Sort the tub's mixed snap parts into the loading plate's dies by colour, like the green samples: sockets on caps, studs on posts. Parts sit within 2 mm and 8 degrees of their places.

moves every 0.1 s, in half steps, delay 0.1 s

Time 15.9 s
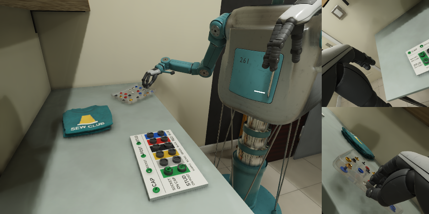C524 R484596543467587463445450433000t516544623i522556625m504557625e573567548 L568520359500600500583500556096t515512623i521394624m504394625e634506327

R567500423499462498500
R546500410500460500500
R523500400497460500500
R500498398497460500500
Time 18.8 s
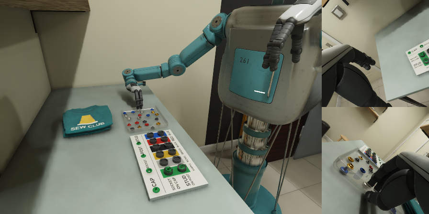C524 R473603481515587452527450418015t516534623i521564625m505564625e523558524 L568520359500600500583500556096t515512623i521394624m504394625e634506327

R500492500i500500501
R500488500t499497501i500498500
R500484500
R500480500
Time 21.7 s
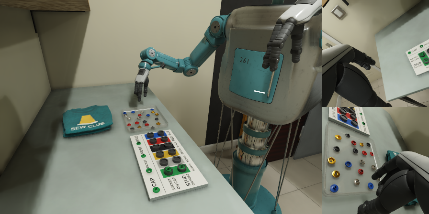C524 R477589484498600497461496408053t515501626i517596627m506542592e544563541 L568520359500600500583500556096t515512623i521394624m504394625e634506327

Rm500501483
hold
Rm500500497
Rt500499500
hold
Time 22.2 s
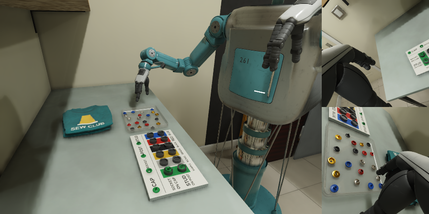C524 R477589484498600497462496408070t515488623i515602625m506544575e544563541 L568520359500600500583500556096t515512623i521394624m504394625e634506327

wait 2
R496500495500502500500t500507501i500498500
R494502489t500513501i500492500
R487504480500504500500t500514500i500490500
R480504472500506500500t500512495i500492498
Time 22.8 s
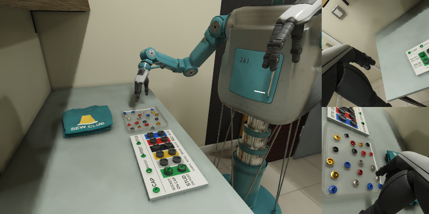C524 R476589483498600497461496408057t515498624i515595626m506544575e542564540 L568520359500600500583500556096t515512623i521394624m504394625e634506327

R473506460500506500500t500512488i500491489
R470508450500504500500t500512484i500488482
R473510440500504500500t501510487i501490485
R480512434500506500500t501511493i501491492
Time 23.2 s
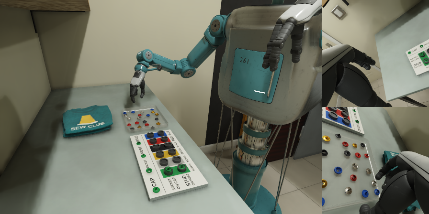C524 R470591474499600497457497410032t516514611i516579611m506544575e536564532 L568520359500600500583500556096t515512623i521394624m504394625e634506327

R495512433500506500500t500505499i500501500
R509512431500506500500t500505498i501495498m500500498
R523510436498506501500t500499500i501497500m500500499
R533510443498506501500t500501500i500495500
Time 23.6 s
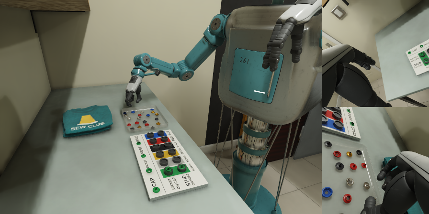C524 R470593460499600497453497412021t516522606i517574607m506544574e534567523 L568520359500600500583500556096t515512623i521394624m504394625e634506327

R539510453500504500500t500501500i500496500m500500501
R538510462500504500500t500503500i500497500
R532514469500506500500t501506498i501494498m500500499e523518481
R527518476t500501500i500499500m501500500e525518483
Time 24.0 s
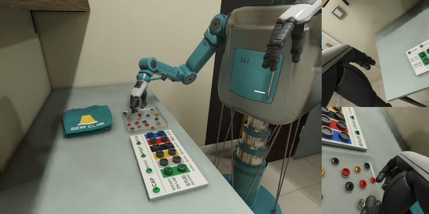C524 R478595450498600497450497413018t516524606i517569607m506544574e539571519 L568520359500600500583500556096t515512623i521394624m504394625e634506327

R517520486500504500500t500501499i500497499
R508520494500504500500t500499501i500502501m500500501
R503516498500504500500
R502510499500504500500
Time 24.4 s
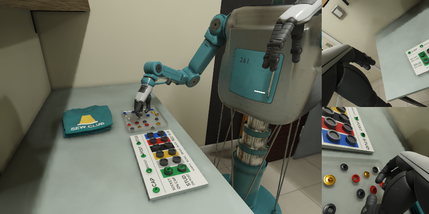C524 R481600447498600497447497415015t517525606i517567607m507544574e542573518 L568520359500600500583500556096t515512623i521394624m504394625e634506327

hold
hold
hold
R500502500
R502506499
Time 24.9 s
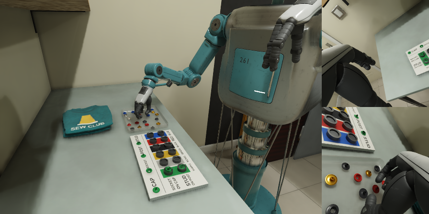C524 R481600447498600497446497416016t517525607i517569608m506544574e542573518 L568520359500600500583500556096t515512623i521394624m504394625e634506327

R505510496
R506510498
R506510498
R503510498
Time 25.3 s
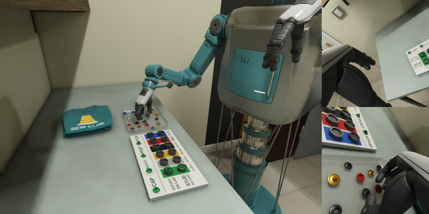C524 R482602447498600497446497416016t517525607i517569608m506544574e543574517 L568520359500600500583500556096t515512623i521394624m504394625e634506327

R502512499
R500512500
R500512500
R500512500
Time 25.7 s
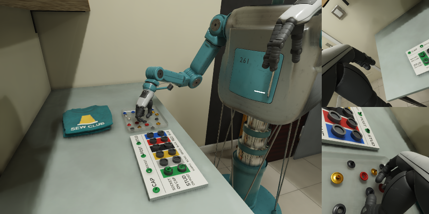C524 R482605447498600497446497416016t517525607i517569608m506544574e544574517 L568520359500600500583500556096t515512623i521394624m504394625e634506327

R500510500
R500508500
R500506500
R500504500
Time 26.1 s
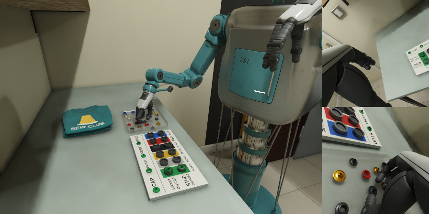C524 R482607447498600497446497416016t517525607i517569608m506544574e545574517 L568520359500600500583500556096t515512623i521394624m504394625e634506327

R498504501
hold
R500504500
R500504500
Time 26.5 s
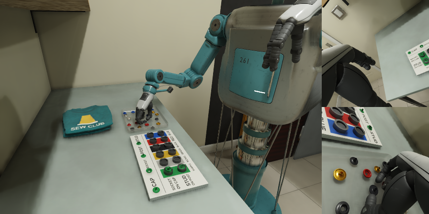C524 R482607447498600497446497416016t517525607i517569608m506544574e545574517 L568520359500600500583500556096t515512623i521394624m504394625e634506327

R500504500
R500504500
R500506500
R500500500
hold
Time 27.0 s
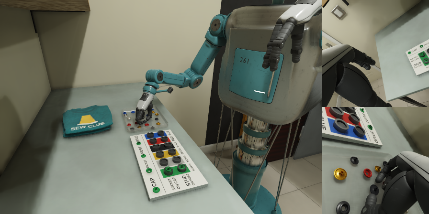C524 R482608447498600497446497416016t517525606i517569608m506544574e545574517 L568520359500600500583500556096t515512623i521394624m504394625e634506327

hold
hold
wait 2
R500496500t501504500i500496500
R500492500t501505500i500495500
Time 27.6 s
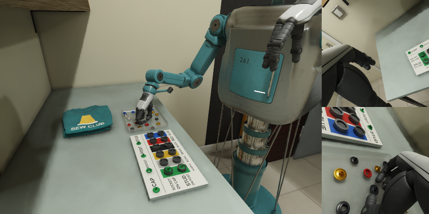C524 R482607447498600497446497416015t517526606i517568608m506544574e545574517 L568520359500600500583500556096t515512623i521394624m504394625e634506327

R500492500i500495500
Ri501495500
Ri501495500
Rt500502500i501495500
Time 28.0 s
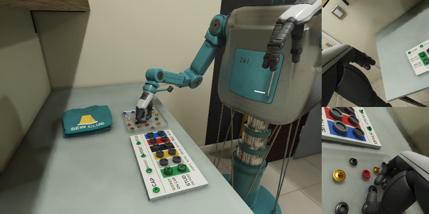C524 R482606447498600497446497416007t518530606i518561608m506544574e545574518 L568520359500600500583500556096t515512623i521394624m504394625e634506327

Rt500503500i500495500
Rt500504500i500495500
Rt500504500i501495500
Rt500503500i501495500
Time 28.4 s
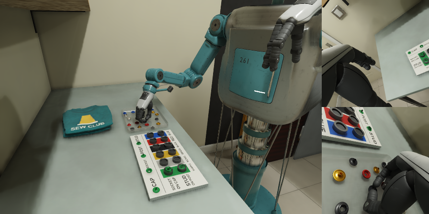C524 R482606447498600497446497416000t518534607i519555608m506544574e545574518 L568520359500600500583500556096t515512623i521394624m504394625e634506327

Rt500503500i501496500
Rt500503500
Rt500503500
R500498500t500500499i500498499m500500499
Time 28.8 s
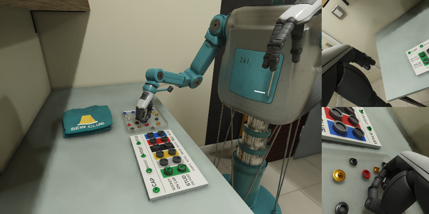C524 R482606447498600497446497416000t518537607i520552609m506544574e545574518 L568520359500600500583500556096t515512623i521394624m504394625e634506327

R500488500t500500498i500497498m500500497
R498474494t500502498i500496497
R490460472m500500497
R483456444i500497498m500500497
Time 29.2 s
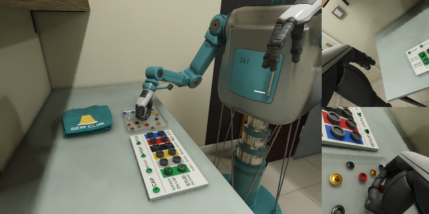C524 R481601445498600497446496416000t518536606i519551608m506544571e542574516 L568520359500600500583500556096t515512623i521394624m504394625e634506327

R478468415m500500497
R480486395
R494496387
R508496386e482484417
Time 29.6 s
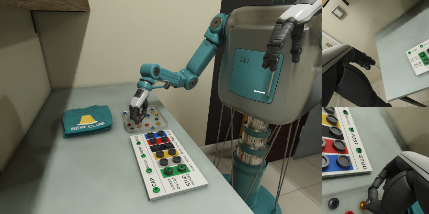C524 R478597424498600498446497416000t518536606i519551608m506544569e535571498 L568520359500600500583500556096t515512623i521394624m504394625e634506327

R529494389e478478441
R544496395e473474457
R556498409e475476469
R560498424e480478475
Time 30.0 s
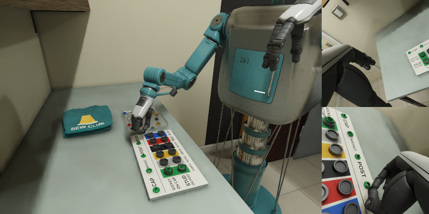C524 R486597402498600498446497416000t518536606i519551608m506544568e530566487 L568520359500600500583500556096t515512623i521394624m504394625e634506327

R555504443e488484479
R542510459e501494482
R524516476
R510516490
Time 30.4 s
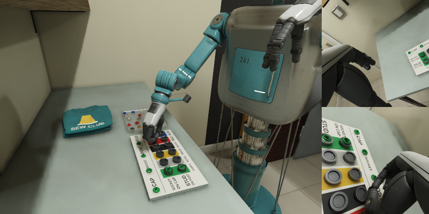C524 R495598393498600497446497416000t518536606i519551608m506544568e529564483 L568520359500600500583500556096t515512623i521394624m504394625e634506327

R503512498
hold
hold
hold
R504500505
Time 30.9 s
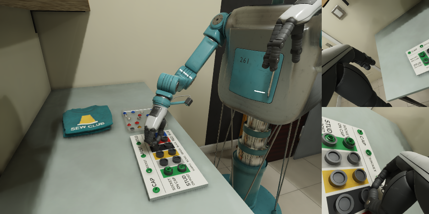C524 R495600393498600497446496416000t518536606i519551608m506544568e530564483 L568520359500600500583500556096t515512623i521394624m504394625e634506327

R507502509e493500513
R506508508e488496514
R500510503e489494509
R500510500e495498504
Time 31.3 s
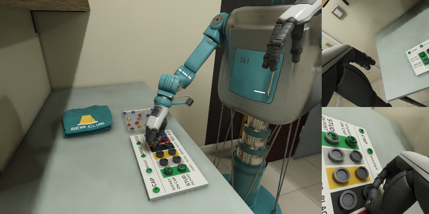C524 R496601394498600497446496416000t518536606i519551608m506544568e528564485 L568520359500600500583500556096t515512623i521394624m504394625e634506327

R500508500
R500506500
hold
hold
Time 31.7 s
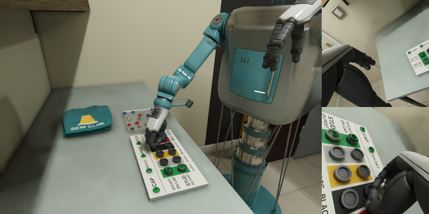C524 R496602394498600497446496416000t518536606i519551608m506544568e528564486 L568520359500600500583500556096t515512623i521394624m504394625e634506327

hold
Rt500501499i500498499
Rt499500500i500499500
Rt500499500i500501500
Rt500498500i500502500
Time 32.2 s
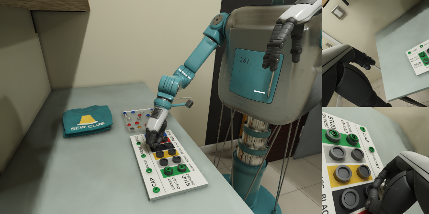C524 R496602394498600497446496416000t517535606i519551608m506544568e528564486 L568520359500600500583500556096t515512623i521394624m504394625e634506327

Rt500497500i499503500
Rt500495501i499509500m500500502
Rt500498500m500499503
Rt500501500m500499503
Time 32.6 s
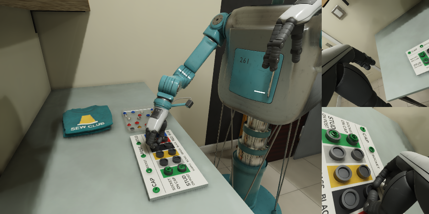C524 R496602394498600497446496416005t517531607i518559608m506543570e528564486 L568520359500600500583500556096t515512623i521394624m504394625e634506327

R498494501m500500502
R498484504m500500502
R489478522500502500500m500500502
R477480549
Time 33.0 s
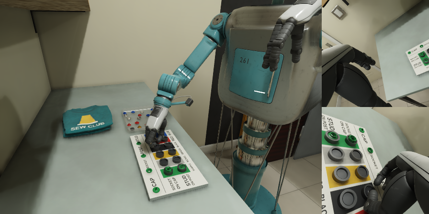C524 R496599396498600497446496416004t517533606i518561608m506543573e527564487 L568520359500600500583500556096t515512623i521394624m504394625e634506327

R466488573500504500500m500501501
R459494587
R454498593500502500500
R454498596500504500500
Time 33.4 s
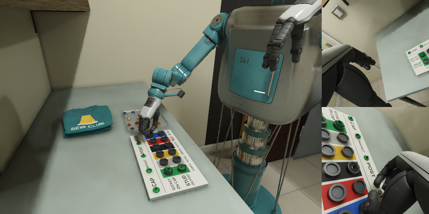C524 R487598413498600497444496417004t517533606i518561608m506544574e524563502 L568520359500600500583500556096t515512623i521394624m504394625e634506327

R455498597
R455498595502504499500
R457498591502504499500
R461498582500504500500
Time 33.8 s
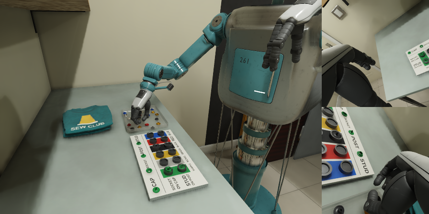C524 R478597433498600497442497419004t517533606i518561608m506544574e523560518 L568520359500600500583500556096t515512623i521394624m504394625e634506327

R468502569500504500500
R476510553500504500500
R482516535
R490516516500502500500
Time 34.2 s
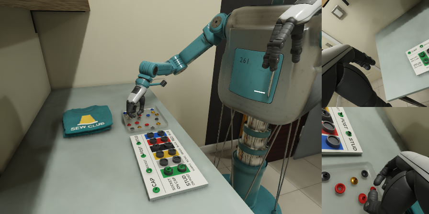C524 R473599444498600497440496420004t517533606i518561608m506544574e524557527 L568520359500600500583500556096t515512623i521394624m504394625e634506327

R498512504
R502506499500502500500
hold
R500500500
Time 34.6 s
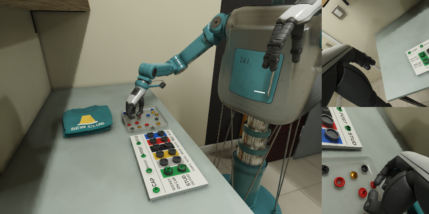C524 R472600445498600497439496421004t517533606i518561608m506544574e525558527 L568520359500600500583500556096t515512623i521394624m504394625e634506327

hold
R502508499
R506520495
R508528494
R505528496
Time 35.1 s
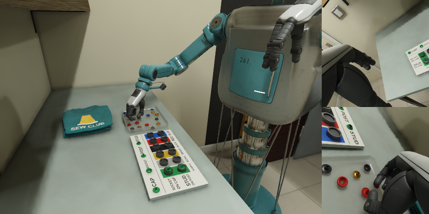C524 R473604444498600497439496421004t517533606i518561608m506544574e526559527 L568520359500600500583500556096t515512623i521394624m504394625e634506327

R503520498
R502510499
hold
hold
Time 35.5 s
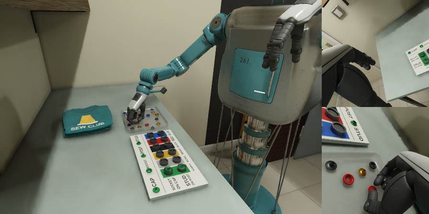C524 R474606444498600497439496421004t517533606i518561608m506544574e526560526 L568520359500600500583500556096t515512623i521394624m504394625e634506327

hold
Rt500504500i500495500
hold
Ri500495500
Rt500502500i501495500
Ri501495500
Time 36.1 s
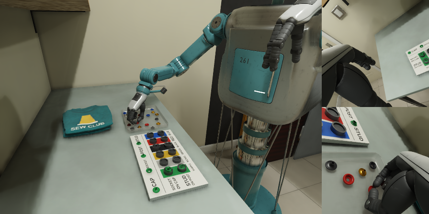C524 R474606444498600497439496421000t517537606i518556608m507544574e526560526 L568520359500600500583500556096t515512623i521394624m504394625e634506327

Rt500502500
Rt500499500i500499499
Rt500501499i500498498m500500499
R500494500m500500497
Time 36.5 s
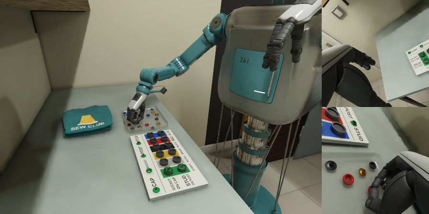C524 R474606444498600497439496421000t517537607i519553608m507544574e526560526 L568520359500600500583500556096t515512623i521394624m504394625e634506327

R500482500t501502499i501497499
R506468488m500500497
R517456466i500498499m500500497
R529460441
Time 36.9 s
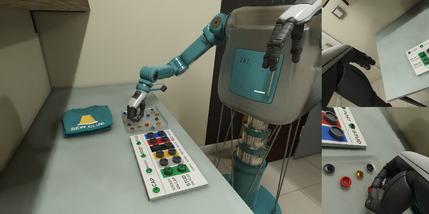C524 R474602442498600497439496421000t518537607i520552608m507544570e525559525 L568520359500600500583500556096t515512623i521394624m504394625e634506327

R539474418
R546490404
R549496402
R548496406
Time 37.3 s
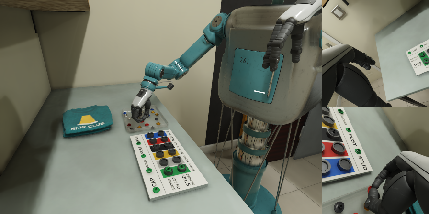C524 R483597425498600497439496421000t518537607i519552608m507544569e525563510 L568520359500600500583500556096t515512623i521394624m504394625e634506327

R543494412e503506426
R535500428
R528508445
R518514462
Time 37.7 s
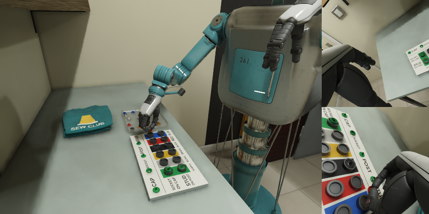C524 R491597408498600497439496421000t518537607i519552608m507544569e526565496 L568520359500600500583500556096t515512623i521394624m504394625e634506327

R508516481
R503514495500500500500
hold
hold
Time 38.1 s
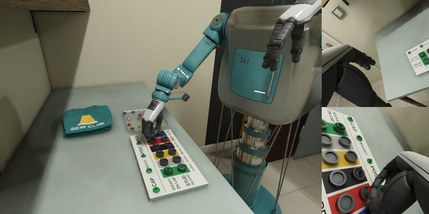C524 R493600404498600497439497421000t518537607i519552608m507544569e527565494 L568520359500600500583500556096t515512623i521394624m504394625e634506327

hold
R500506500
R500512500
R500512500
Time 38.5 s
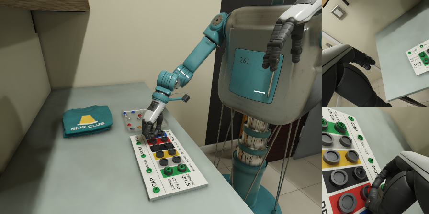C524 R493601404498600497439496421000t518537607i519552608m507544569e528565494 L568520359500600500583500556096t515512623i521394624m504394625e634506327

R500510500t499503498
hold
hold
hold
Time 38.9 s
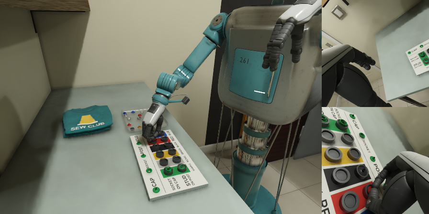C524 R493602404498600497439496421000t517537606i519553608m507544569e528566494 L568520359500600500583500556096t515512623i521394624m504394625e634506327

Rt500501499i500499499
Rt501500500i500499500
Rt500499500i500501500
Rt500498500i500502500
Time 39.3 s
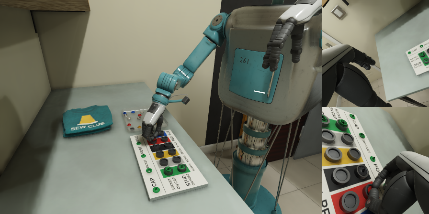C524 R493602404498600497439496421000t517537606i519553608m507544569e528566494 L568520359500600500583500556096t515512623i521394624m504394625e634506327

Rt500497500i500504500
Rt500495501i499508500m500500502
Rt500498500i499506500
Rm500500504
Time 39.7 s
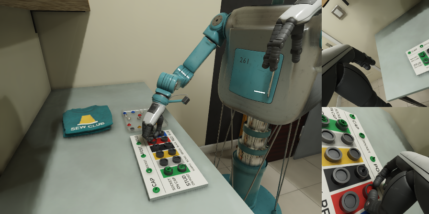C524 R493602404498600497439496421004t517533607i518560608m507544570e528566494 L568520359500600500583500556096t515512623i521394624m504394625e634506327

Rm500499503
Rm500500502
R500496503m500500502
R499486506
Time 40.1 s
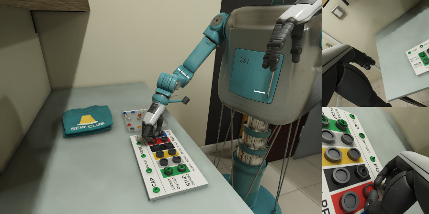C524 R493602404498600497439496421004t517533606i518561608m507543573e528566494 L568520359500600500583500556096t515512623i521394624m504394625e634506327

R494480525500502500500
R485480555500506500500
R478488584500508500500
R475494600500508500500
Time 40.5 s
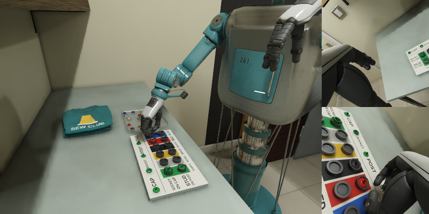C524 R490598415497600497436496423004t517533606i518561608m507543574e527565503 L568520359500600500583500556096t515512623i521394624m504394625e634506327

R472498607502508499500
R472498607502508499500
R472498607500510500500
R472498609500510500500
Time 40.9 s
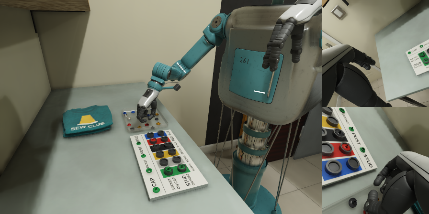C524 R485598437497600497431496427004t517533606i518561608m507543574e528563523 L568520359500600500583500556096t515512623i521394624m504394625e634507327

R472498609500510500500
R472498607500510500500
R474500602502510499500e511448584
R477500596502510499500
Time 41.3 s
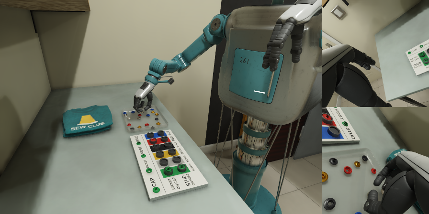C524 R479597459497600497426496432004t517533606i518561608m507543574e531554542 L568520359500600500583500556096t515512623i521394624m504394625e634507327

R480502580500510500500
R483508562500508500500
R490514542500508500500
R495518522502508499500
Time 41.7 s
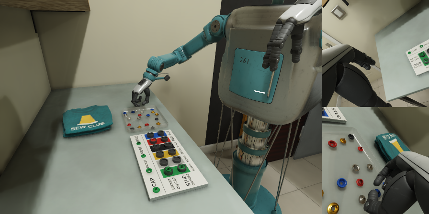C524 R475598473497600497422496437004t517533606i518561608m507543574e533547552 L568520359500600500583500556096t515512623i521394624m504394625e634506327

R498514507502506499500
hold
hold
hold
R502508496
